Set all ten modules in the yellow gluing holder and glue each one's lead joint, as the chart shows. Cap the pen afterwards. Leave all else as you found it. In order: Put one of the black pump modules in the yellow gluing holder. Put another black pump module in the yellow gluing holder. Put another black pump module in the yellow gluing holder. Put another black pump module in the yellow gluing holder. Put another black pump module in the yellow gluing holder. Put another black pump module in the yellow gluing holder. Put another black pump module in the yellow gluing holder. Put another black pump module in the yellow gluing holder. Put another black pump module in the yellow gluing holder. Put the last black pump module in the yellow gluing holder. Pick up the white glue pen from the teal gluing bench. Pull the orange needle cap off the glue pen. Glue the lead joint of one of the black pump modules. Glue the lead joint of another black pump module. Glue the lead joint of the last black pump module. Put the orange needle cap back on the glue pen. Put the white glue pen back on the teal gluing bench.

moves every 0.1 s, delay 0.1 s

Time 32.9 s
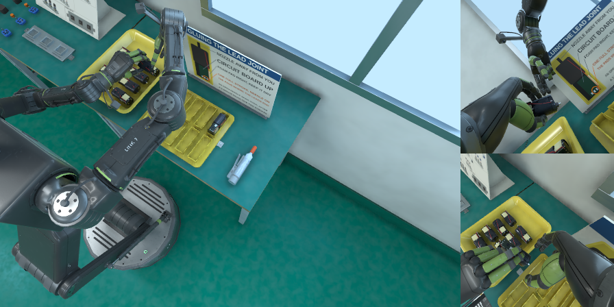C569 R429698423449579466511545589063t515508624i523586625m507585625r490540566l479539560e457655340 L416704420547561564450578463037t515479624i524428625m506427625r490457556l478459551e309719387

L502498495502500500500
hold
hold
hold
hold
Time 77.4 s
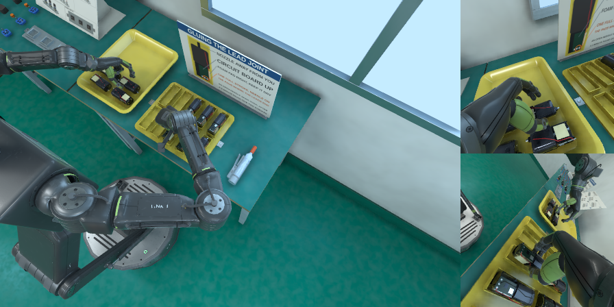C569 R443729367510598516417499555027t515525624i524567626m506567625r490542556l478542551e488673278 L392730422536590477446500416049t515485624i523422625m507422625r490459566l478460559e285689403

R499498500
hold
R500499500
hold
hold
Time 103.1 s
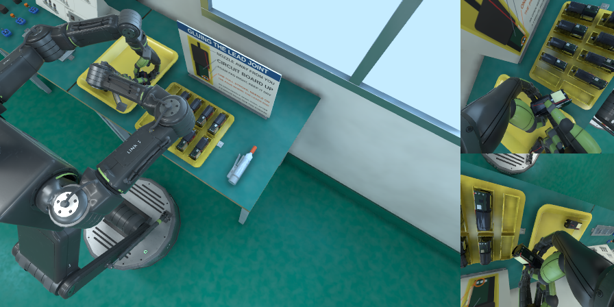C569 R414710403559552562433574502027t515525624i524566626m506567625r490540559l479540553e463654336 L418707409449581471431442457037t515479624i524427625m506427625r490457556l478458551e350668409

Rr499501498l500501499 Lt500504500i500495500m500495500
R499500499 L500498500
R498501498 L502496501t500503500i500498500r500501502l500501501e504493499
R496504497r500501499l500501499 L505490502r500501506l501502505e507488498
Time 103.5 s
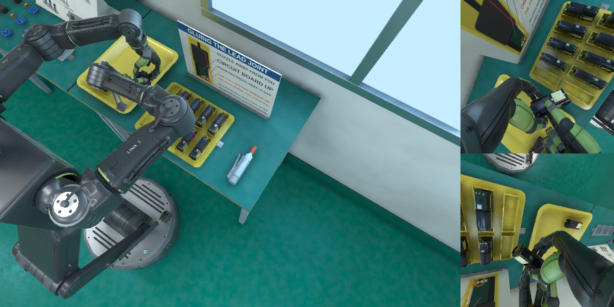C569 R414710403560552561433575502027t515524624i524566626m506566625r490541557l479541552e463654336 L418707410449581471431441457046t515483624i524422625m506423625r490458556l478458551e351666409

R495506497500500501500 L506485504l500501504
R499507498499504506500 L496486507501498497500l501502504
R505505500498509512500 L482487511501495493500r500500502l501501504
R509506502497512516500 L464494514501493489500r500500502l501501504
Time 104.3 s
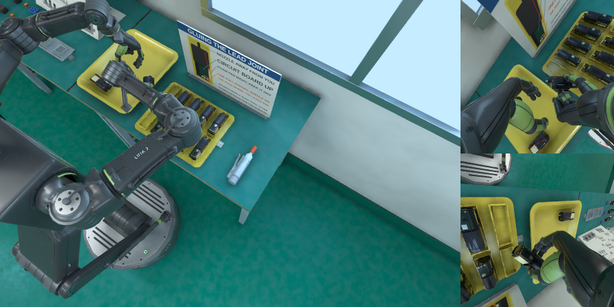C569 R417717404553572545416552516027t515524624i524566626m506566625r490542556l478542551e468662331 L401702418471590468428458446048t515485624i524422625m506422625r490459564l479461559e323668416

R517508504496514520500e510515486 L448519508501488484500
R518507505497515520500 L450524506502488483500
R520507506497515519500 L451527504502488483500
R522503508497515519500 L454530502502488483500
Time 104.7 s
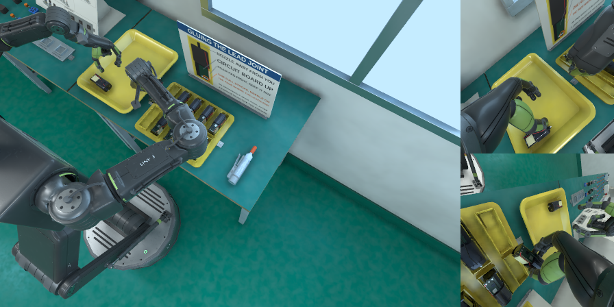C569 R423721405538587530410528532027t515524624i524566626m506566625r490542556l478542551e472668324 L380710423500595468430478432048t515485624i524422625m506422625r490459566l479461559e288675409

R522500509497514519500 L459530502502489483500
R519503508497513517500 L469527501502490485500
R516509507497511514500 L479523500502492488500
R510513504499507509500 L489518499501496493500
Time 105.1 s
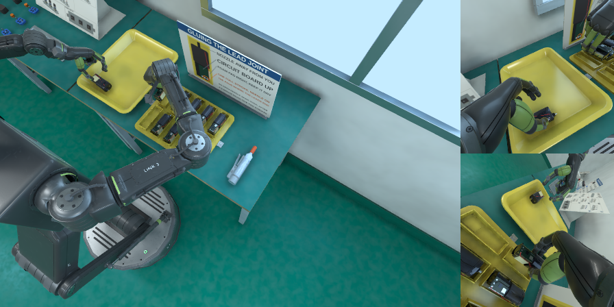C569 R431723409517597520414505550027t515524624i524566626m506566625r490542556l478542551e474674320 L364723424528592473439496421048t515485624i524422625m506422625r490459566l479461559e263671393

R504514501500503505500 L494513499
R501509500 L498507499
hold
hold
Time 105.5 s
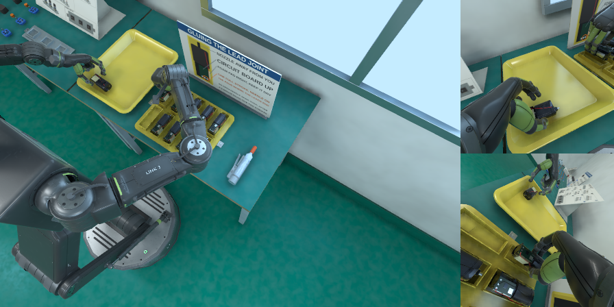C569 R434729411509598517417498556027t515524624i524566626m506566625r490542556l478542551e474679319 L361730425535590475442500419048t515485624i524422625m506422625r490459566l479461559e260670390

L500498498
R501499498500501500500 L500499498
R501501498498500501500 L500504499500499500500
R500503499497500502500 L500509499
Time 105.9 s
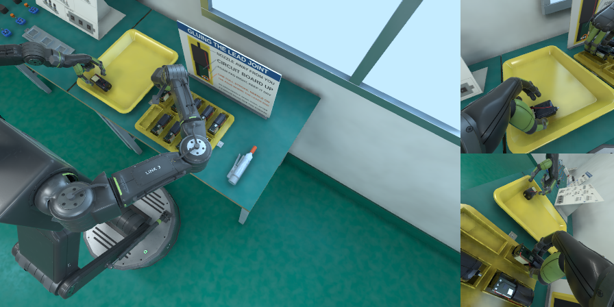C569 R434728411509598517417498556027t515524624i524566626m506566625r490542556l478542551e474679319 L361730424535591475442500419048t515485624i524422625m506422625r490459566l479461559e260670390

R499507499 L500511499501499500500
R500510499 L500511499
R500510498 L500509499
R500509498 L500508499
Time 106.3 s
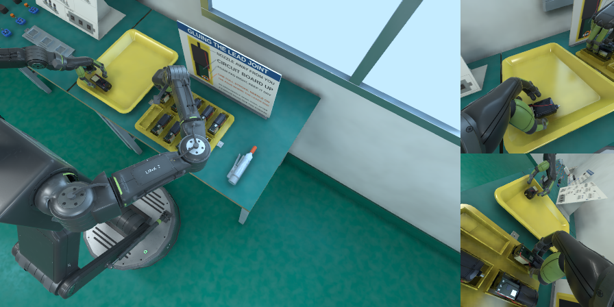C569 R433732411508599514417498556027t515524624i524566626m506566625r490542556l478542551e473681320 L361734425535591476443501418048t515485624i524422625m506422625r490459566l479461559e260671390

R500506499 L501506499
R500504499 L501504499
hold
L500500499
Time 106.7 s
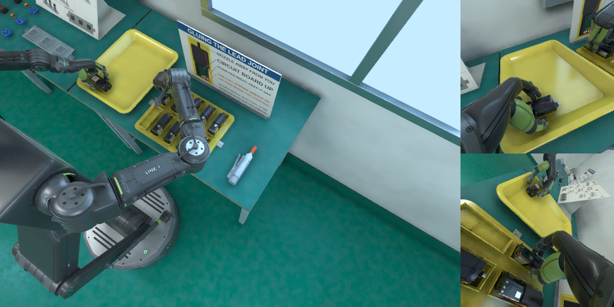C569 R433735411508599515417498556027t515524624i524566626m506566625r490542556l478542551e472682320 L361738425535591476443501418048t515485624i524422625m506422625r490459566l479461559e261673391

L500499499
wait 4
L500498498
hold
hold
hold
Rt501509499i499495499m500496499r500501500 Lt500490500i500510500m500510500
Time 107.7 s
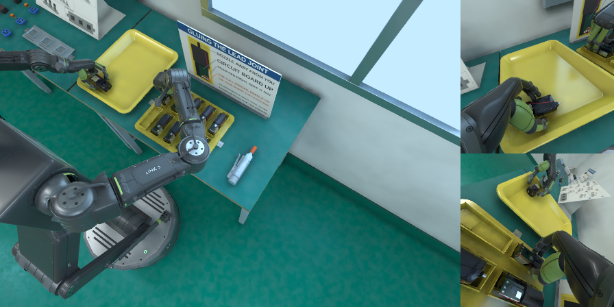C569 R433735411508599515417498556027t515524624i524566626m506566625r490542556l478542551e472682320 L361738425535591476443501418048t515485624i524422625m506422625r490459566l479461559e261673391

R501498498t500499500i500499500m500499500r500500499 Lt500494500i500503500m500502500
Rt500498500i500502500m500502500r500499500 Lt500497500i500503500m500503500
Rt500496500i500504500m500504500r500499500 Lt500496499i500502499m500502499
Rt500491499i500513499m500511499r500499502l500499501 Lt501488498i499508499m500508498r500500498l500499498
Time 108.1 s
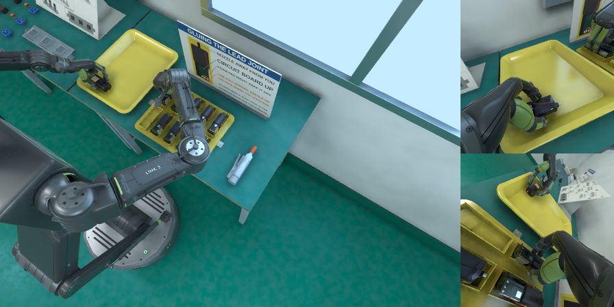C569 R433735410508599515417498556031t515522624i524568626m506568626r490541556l478542551e472682320 L361738425535591476443501418040t515481624i524426625m506426625r490459566l479461559e261673391

R500497499t500485500i500519499m500518500r500499503l501497503 Lt501480495i499511498m500511497r500500497l501500497
R500487500t500489500i500514500m500514500r500499507l501498505 Lt502479495l501500497
R500478500500501501500e503487503 L501497499t502478495i499511498m499510497r500500497l501499497
R500477501497506502500l500500502 L501491499t502479495m499511497r500500497l501500497
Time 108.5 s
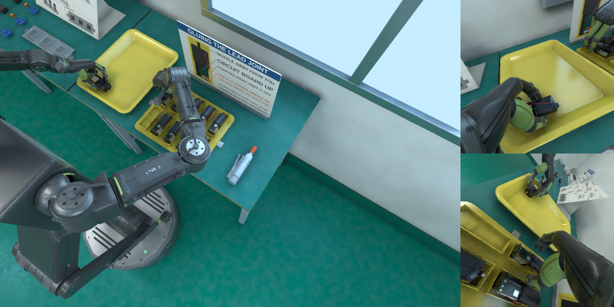C569 R433732411508599515417498556062t515509624i524586626m506585625r490540561l479539555e472681320 L361738425535591476443501418037t515479624i524428625m507427625r490459563l479461556e261673391

R500482501493511504500r500500502l500500504 L502483499l500500498
R500482503490516506500r500500502l500500503 L505476498503500499500r500499497l500500498
R501479504488519507500r500500502 L509472497506500499500
R501478506488521507500l500500501 L516469495512500499500
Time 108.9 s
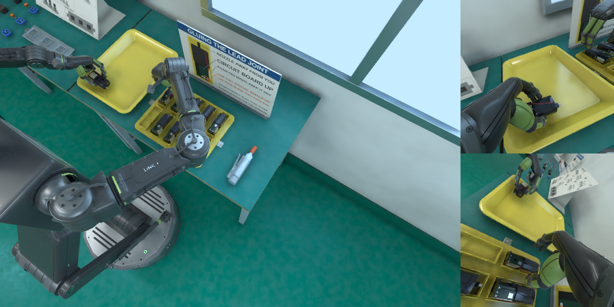C569 R433724412502600502429500571063t515508624i524586626m506586625r490540565l479539559e473676322 L362730425536591479443503418036t515479624i524428625m506428625r490459559l479461553e260671390

R500478507488522507500r500500501 L524469494517500498500r500499498l500499499
R499479508487521507500 L533473492520501497500
R500480509487521507500 L540477491522501497500
R500480509488521507500 L543481491523500497500t501479495r499499498l500499499e534537516
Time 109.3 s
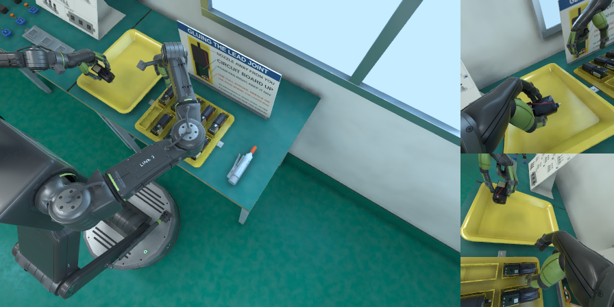C569 R433715414489598484454510588063t515508624i524586626m506586625r490540566l478539559e470670327 L373719423538592502443526422036t515479624i524428625m506428625r490458557l479460552e263674393

R499480509488521507500 L545483492524500496500e540538515
R499480509488521507500 L545483491524500496500e545539512
R499481509487521507500 L544484490523500496500e547538508
R499481508487521508500 L544485490523500497500e549536505
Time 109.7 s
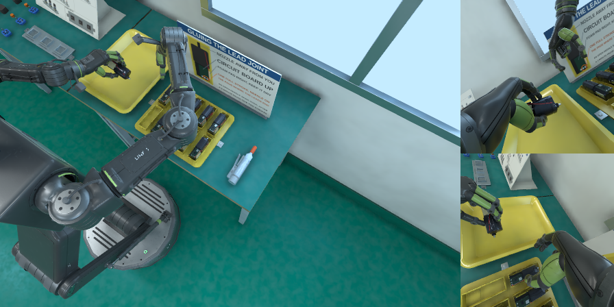C569 R432707418472592472481524595063t515508624i524586626m506586625r490540566l478539559e465664333 L393711421543584533445553435036t515479624i524428625m506428625r490457556l478459551e280690399

R499480508488521507500 L544486492523500497500e549530502
R498482507489519506500 L540487492521500497500e544524499
R497485506490516506500 L535489493519500497500e537518498
R494493502493511504500 L527491494515500498500e528512498
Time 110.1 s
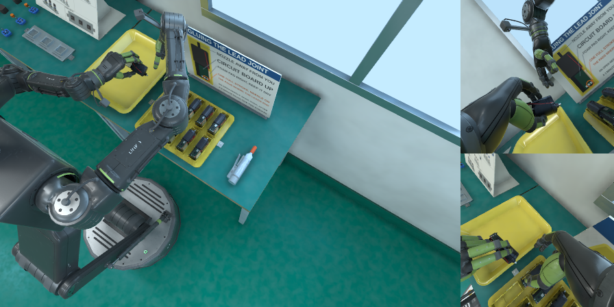C569 R430699422453582467506540591063t515508624i524586626m506586625r490540566l478539559e459658339 L410705419546568557448573455036t515479624i524428625m506428625r490457556l478459551e300703400

R491499499497506502500 L520493495511500498500e521508498
R493502497 L511495497506500499500
hold
hold
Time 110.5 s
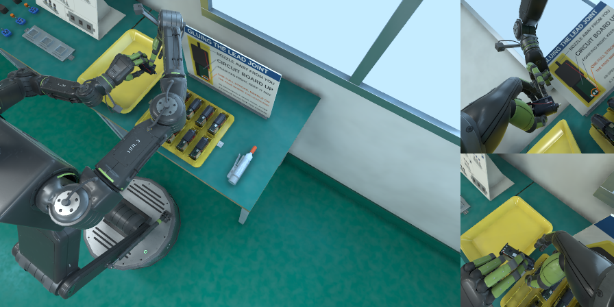C569 R427698423448579467512545589063t515508624i524586626m506586625r490540566l478539559e457658340 L418703419547559566450579465036t515479624i524428625m506428625r490457556l478459551e309707399

R500499499
hold
hold
R495505496499499500500t500512500i500490500m500488500
R491512494498498500500
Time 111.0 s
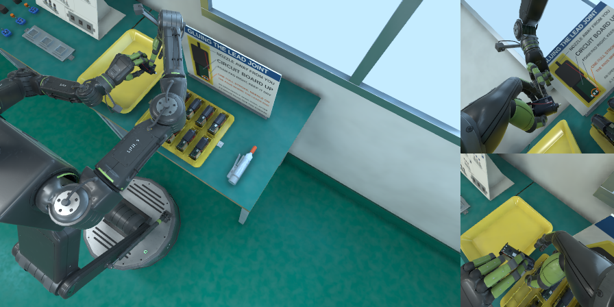C569 R427698423448579467512545589063t515508624i524586626m506586625r490540566l478539559e457658340 L418703419547559566450579465036t515479624i524428625m506428625r490457556l478459551e309707399

R490515493t500512500i500489500m500488500e501505500 L500499499501500500500
R491513493500499501500t500510500i500487500m500488500
R494507495500500501500t500509500i500493500m500495500
R497503497t500503500i499493500m500494500
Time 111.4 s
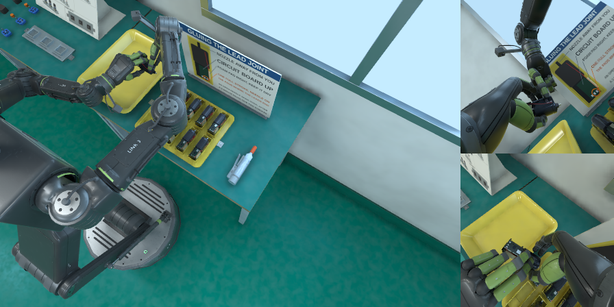C569 R424704420449578464509547588034t515522624i524572626m506570626r490540566l478539559e458660340 L418703419547558566450579466036t515479624i524428625m506428625r490457556l478459551e309707399

R498500498i499496499m500497499
Rt501507498i499493498m500494498r500501498l501500499
Rt502515496i499492497m500493497r500500497l501500497
Rt502517495i499492497m500492497r500500497
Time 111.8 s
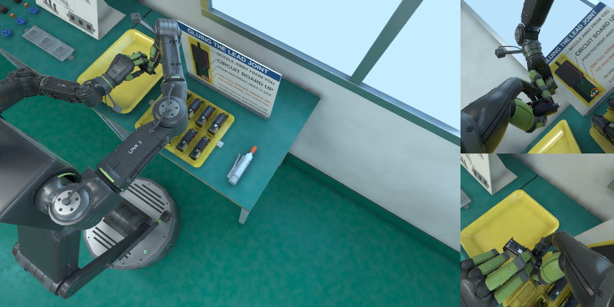C569 R423705420448578464510547588029t514523625i524567626m506567625r490540565l479539559e458661339 L418703419547558566450579466036t514480624i524429625m506428625r490457556l478459551e309707399

Rt502518496i499491498r500500497l501500497
Rt502517496i499490498m500491497r500500497
Rr500500497l501501498
Rr500500497l500500498
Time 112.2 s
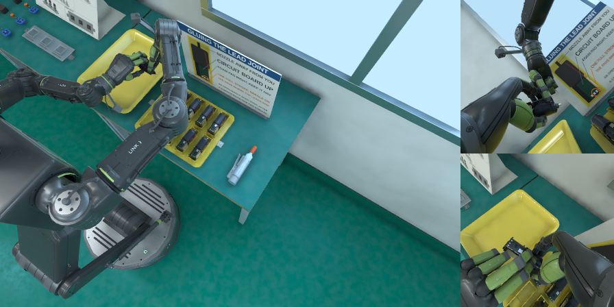C569 R423705420448578464510547588027t515525624i524567625m506567625r490540561l479539556e458661339 L418703419547558566450579466036t514480624i524429625m506428625r490457556l478459551e309707399

Lt502484497i499507499m500508498
Rr500501497l500500498 L500498499t501494499i500503499m500503499
Lt500501500i500499500m500499500
Lt500503500i500497500m500497500
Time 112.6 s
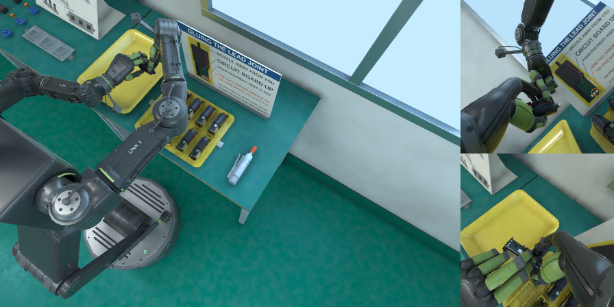C569 R423705420448578464510547588027t515525624i524567626m507567625r491540558l479539553e458661339 L418703419547558566450579466037t515480624i524428625m506428625r490457556l478459551e309707399

Rr499501499l500501499 L500499498t500504500i500495500m500495500
R500500499 L499498497t500504500i500494500m500495500r500502504l500500503
R501501500 L498496495t501503500r500501504l500501503
R503502502r500502499l500501499 L495493492t501500500r500502507l501502506
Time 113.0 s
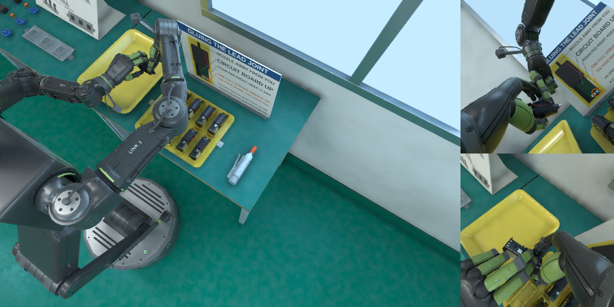C569 R423705420448578464510547588027t515525624i524566626m507566625r490541557l479540552e458661339 L417703418547558566450579466047t514485624i524423625m506423625r490458557l478459552e309707399

R504503503 L492490489499501500500
R503504502501498499500 L492490491495504499500t500499500r500500504l500500503
R501504498503496499500 L494493495491508498500r500500502l500500502
R500508494506491498500 L494494497487512496500r500500502
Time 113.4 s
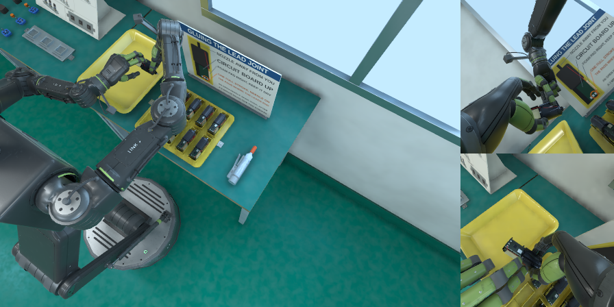C569 R424707421449578464509547588027t515525624i524566626m507566625r490543556l478541551e457662341 L415700415549560563449579465049t515485624i524422625m506422625r490460564l478461558e307706400

R501513491508486497500 L492494497484515496500
R501517487510482496500 L491495498483517496500r500500501l501500501
R500517484511480496500 L491496499483517495500
R499516481511480496500 L492497500482517495500
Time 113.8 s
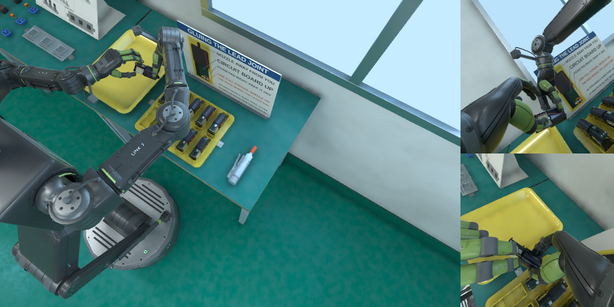C569 R425713418459584464493536593027t515525624i524566626m507566625r490543556l478541551e461666337 L412698413563568537445573459049t515485624i524421625m506422625r490460565l478461559e295698402

R498513479511480496500 L492498500482517496500
R497510477512480496500e517507481 L492498501483517496500
R496507477512480496500 L493499501483517496500
R495504478510481496500 L495499503484516496500
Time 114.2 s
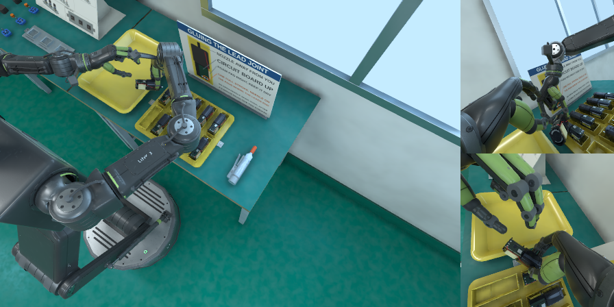C569 R424720410475592470467521592027t515525624i524566626m507566625r490543556l478541551e468671330 L409698412573569502439566456049t515485624i524421625m506422625r490460566l479461560e283687403

R495501479509483496500 L497498504485514496500
R496500479509484496500 L498498506485513496500
R495500477510482496500 L500499507484515496500e516463514
R494501476510480496500 L502500507484516496500e523476513
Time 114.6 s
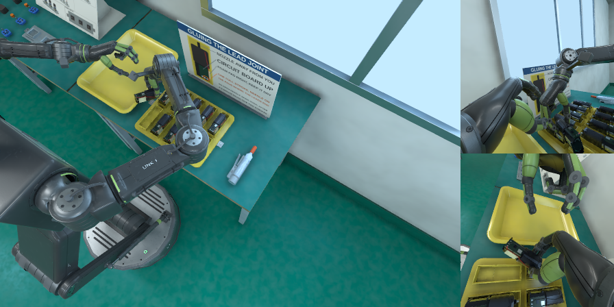C569 R423721402489597479445511583027t515525624i524566626m507566625r490543556l478541551e473672323 L408697413574561471433560455049t515485624i524421625m506422625r490460566l479461560e283670407

R494502476511479496500 L503503504483518497500
R495505478511480496500 L503501505483517496500
R496507482509483497500 L504501504483517496500
R497509486507487498500 L504501504484516496500
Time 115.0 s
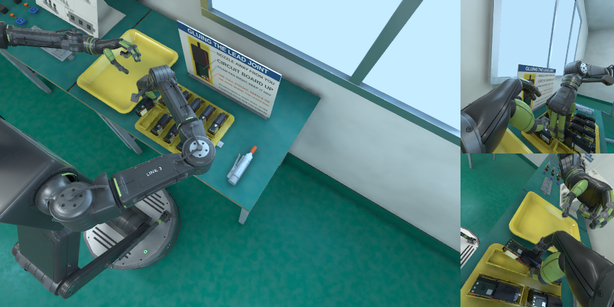C569 R421723393499600494423503564027t515525624i524566626m507566625r490543556l478541551e477675315 L409697416566545440426553459049t515485624i524421625m506422625r490460566l479461560e294664413

R498513490504492499500 L504501503485515497500
R499512494502496499500 L503500502488511497500
L502499499494506498500
hold
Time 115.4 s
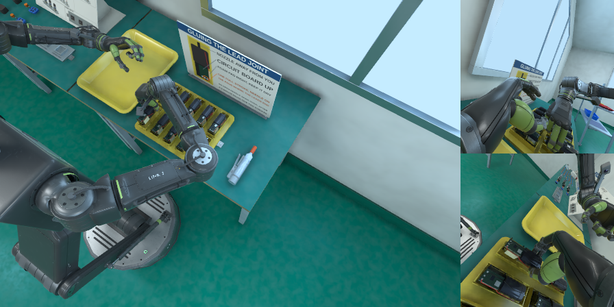C569 R420728389502600502415501553027t515525624i524566626m507566625r490543556l478541551e478678312 L410697417553527419420549464049t515485624i524421625m506422625r490460566l479461560e307667415

hold
hold
R500501500499501503500
R500504501499501504500
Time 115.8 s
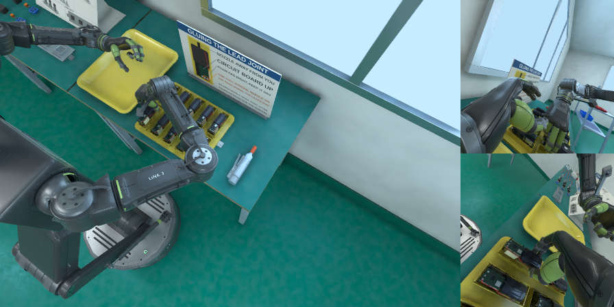C569 R420728389502600502415501553027t515525624i524566626m507566625r490543556l478541551e478679312 L410697417551525418420549465049t515485624i524421625m506422625r490460566l479461560e308668415

R500508500499501503500
R499510499 L500499499
R499510498
R499508498
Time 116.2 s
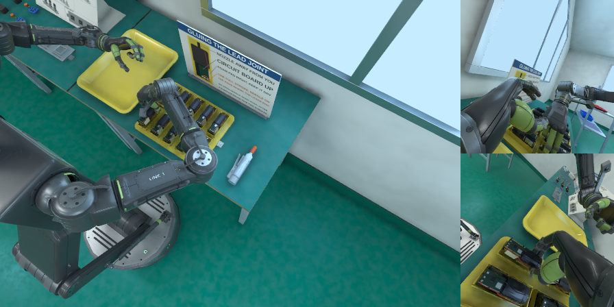C569 R420732390498600500416498554027t515525624i524566626m507566625r490543556l478541551e477681311 L410697417552525418420549465049t515485624i524421625m506422625r490460566l479461560e308668415

R500506499
R500504499
hold
hold
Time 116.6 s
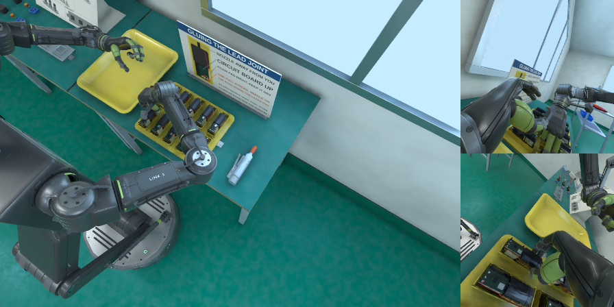C569 R420735390498600500416498554027t515525624i524566626m507566625r490543556l478541551e477683311 L410697417552525418420549465049t515485624i524421625m506422625r490460566l479461560e308668415

hold
Rt501509498i500496499m499496499
R500498499t501500500i500499500m500499500
Rt500498500i500502500m500502500
Rt500496500i500504500m500504500
Rt500491500i500512500m500512500r500499502l500499501
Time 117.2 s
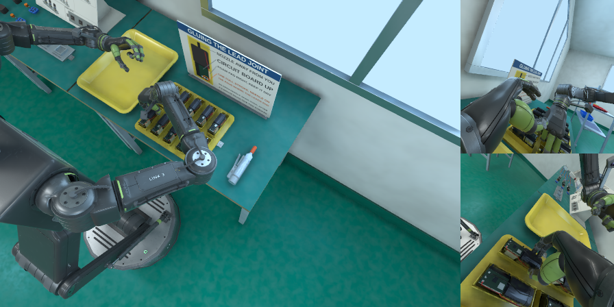C569 R420735390498600500416498554031t515522624i524568626m507568625r490543556l478541551e477683311 L410697417552525418420549465049t515485624i524421625m506422625r490460566l479461560e308668415

R500497499t500484500i499518500m500517500r500497503l500498505
R501488498t500488500i499514500r500499505
R503479496501502500500t500494500r500499503e506488496
R506476494502507501500i500501500r500500502l501500502e509485491
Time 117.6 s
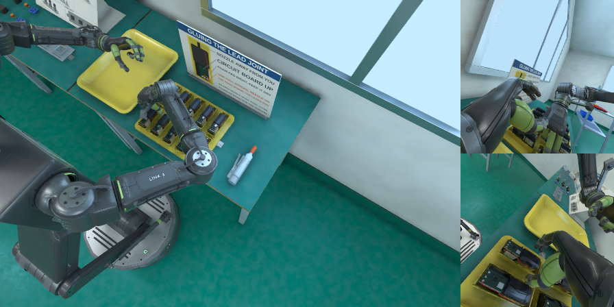C569 R420732389498600501416498554062t515508624i524585626m507585625r490541560l478539555e477682311 L410697417552525418420549465049t515485624i524421625m506422625r490460566l479461560e308668415

R510479492502514501500r500499505l501500502
R517481488503521500500
R522483484504526500500r500500504l500500502
R525488481504528501500l500500502
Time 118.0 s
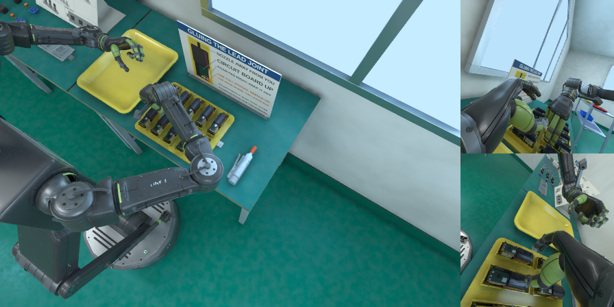C569 R426723386499600505431495573063t515508625i524586626m507585625r490540565l479539557e482676304 L410697417552525418420549465049t515485624i524421625m506422625r490460566l479461560e308668415

R527493479504528501500
R527497479504528501500
R528500480504528501500
R527502480504528501500
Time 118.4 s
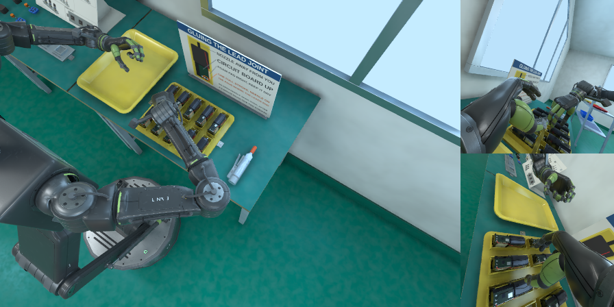C569 R438721378500599511467489594063t515508625i524586626m507585625r490541566l478539559e487674286 L410697417552525418420549465049t515485624i524421625m506422625r490460566l479461560e308668415

R527503480504529501500
R527503479504529500500
R527502480504528500500
R527501480505528500500
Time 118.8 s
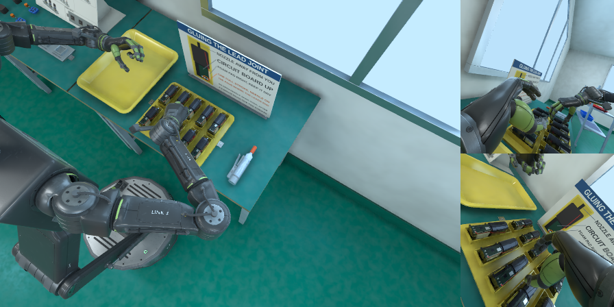C569 R450722369505599516509483598063t515508625i524586626m507586625r490541566l478539559e487677273 L410697417552525418420549465049t515485624i524421625m506422625r490460566l479461560e308668415

R528501479505529500500
R527501479504529500500
R527500479504528501500
R527499479504528501500e499498493
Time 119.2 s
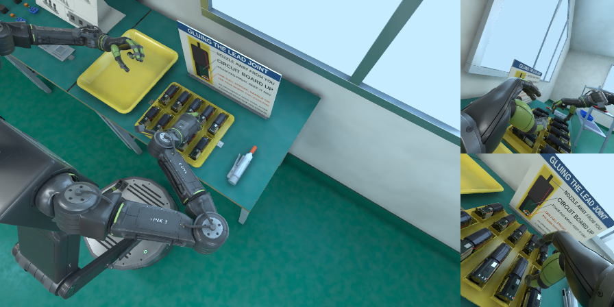C569 R462723361511597520548477585063t515508625i524586626m507586625r490541566l478539559e485678264 L410697417552525418420549465049t515485624i524421625m506422625r490460566l479461560e308668415

R527498479504528500500
R527497479504528500500
R526498478504528500500
R526497478504528500500
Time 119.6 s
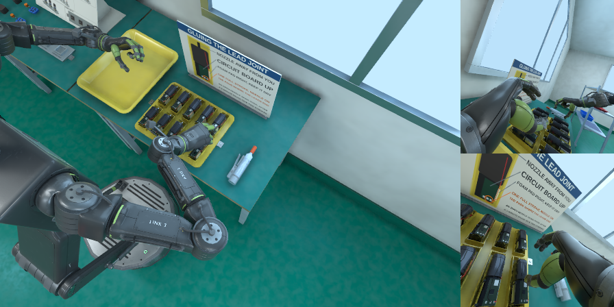C569 R475723352518596520579474556063t515508625i524586626m507586625r490541566l478539559e485678261 L410697417552525418420549465049t515485624i524421625m506422625r490460566l479461560e308668415

R526496478503529501500
R526495478503529501500
R527496478504528500500
R527498478504528500500
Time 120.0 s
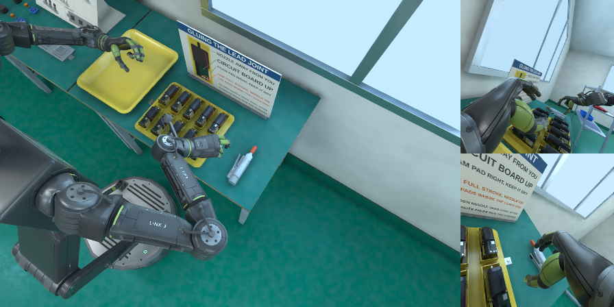C569 R487721342525595517595473517063t515508625i524586626m507586625r490541566l478539559e484679260 L410697417552525418420549465049t515485624i524421625m506422625r490460566l479461560e308668415

R527499478504529500500e501500504
R526502478504528501500
R525506479503528500500
R521512482503526500500
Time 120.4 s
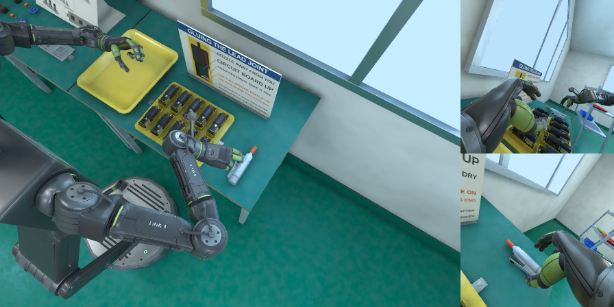C569 R499722333529595511593474475063t515508625i524586626m507586625r490541566l478539559e485679261 L410697417552525418420549465049t515485624i524421625m506422625r490460566l479461560e308668415

R516515486503522500500e500505509
R510517491502515500500e501502507
R504515495501508500500
R500509498
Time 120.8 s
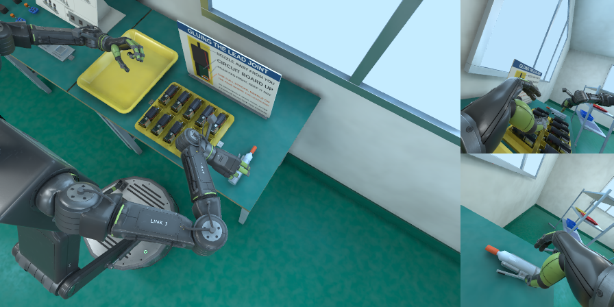C569 R505729328531595506582476448063t515508625i524586626m507586625r490541566l478539559e484681263 L410697417552525418420549465049t515485624i524421625m506422625r490460566l479461560e308668415

R499502499500501500500
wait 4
R499499500
R499499501
hold
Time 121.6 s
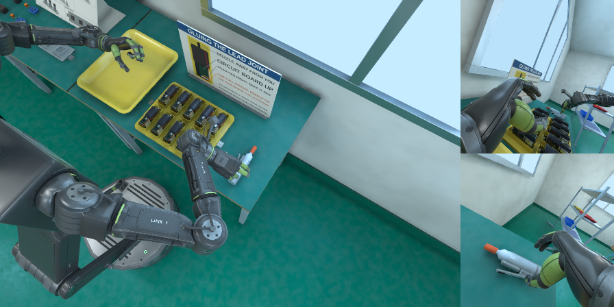C569 R505731328531595506582476447063t515508625i524586626m507586625r490541566l478539559e484682264 L410697417552525418420549465049t515485624i524421625m506422625r490460566l479461560e308668415

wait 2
Ri500501500
Rt500496500i500506500m499503500r500500503l501499501
Rt500488500i498511500m499510500r499501525l501497515
Rt500483499i498516499m498517500r497526550l499510538
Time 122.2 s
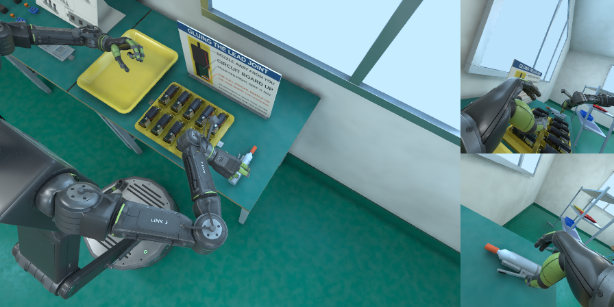C569 R505731328531595506582476447068t515505625i524590626m506587625r490540569l479538561e484682264 L410697417552525418420549465049t515485624i524421625m506422625r490460566l479461560e308668415

Rt500485498i498514498m498517500r496555549l494541546
Rr499558527l492562527
Rr500540505l494552503
Rr501518498l498527493
